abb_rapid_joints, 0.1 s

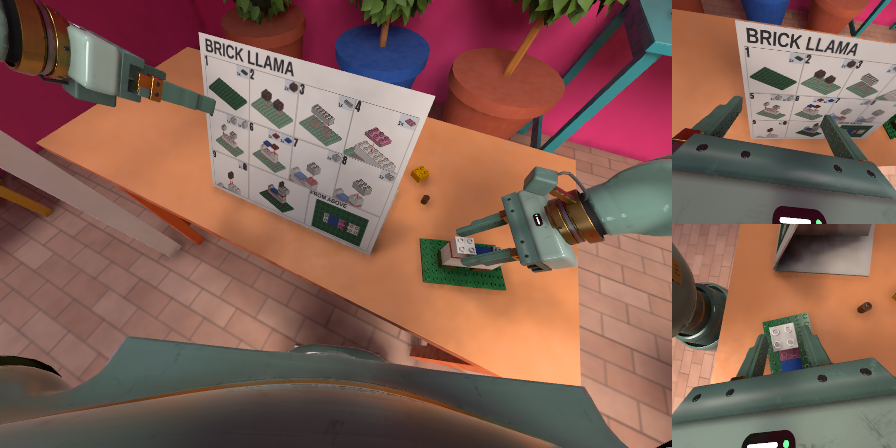R joints 105 82 -102 137 -94 63 -59, 378 -210 88, 1 57 -82, 100 -2 0, 46. L joints 59 66 -15 131 -131 98 -10, 519 273 251, 61 -35 -71, -50 -86 0, 110. Torso joints 180. Base. Camera 205 6 453, 47 4 -88, 9 -100 0
T_ROB_R: MoveAbsJ [104.9,81.8,-101.7,136.8,-93.8,62.8,-59.4], vmax, fine, tool0;
T_ROB_R: g_MoveTo 45.9;
T_ROB_L: MoveAbsJ [58.9,66.3,-15.4,130.9,-131.3,98.4,-9.8], vmax, fine, tool0;
T_ROB_L: g_MoveTo 110.0;
Set_torso [180.5];
Set_base [0.0,0.0,0.0];

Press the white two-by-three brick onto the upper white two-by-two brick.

T_ROB_R: MoveAbsJ [105.1,81.7,-101.4,136.8,-93.8,63.3,-59.3], vmax, fine, tool0;
T_ROB_L: MoveAbsJ [58.9,66.3,-15.4,130.9,-131.3,98.3,-9.8], vmax, fine, tool0;
